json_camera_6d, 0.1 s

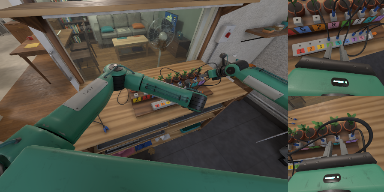R 432 -150 701, -23 -3 97, 95 -24 21, 25. L 235 16 628, 4 -5 100, 100 5 -4, 25. Base. Head 6 49. Camera 598, 0 -65 -76
{"right": {"position": [0.432, -0.150, 0.701], "rotation": [-0.226, -0.970, -0.083, 0.947, -0.239, 0.213], "gripper": 0.025}, "left": {"position": [0.235, 0.016, 0.628], "rotation": [0.044, -0.998, -0.050, 0.998, 0.046, -0.037], "gripper": 0.025}, "base": [0.000, 0.000, 0.000], "head": [0.113, 0.854]}

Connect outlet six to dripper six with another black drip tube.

{"right": {"position": [0.426, -0.162, 0.645], "rotation": [-0.227, -0.971, -0.080, 0.947, -0.239, 0.216], "gripper": 0.025}, "left": {"position": [0.214, 0.022, 0.579], "rotation": [0.131, -0.990, -0.059, 0.990, 0.134, -0.041], "gripper": 0.025}, "base": [0.000, 0.000, 0.000], "head": [0.115, 0.853]}
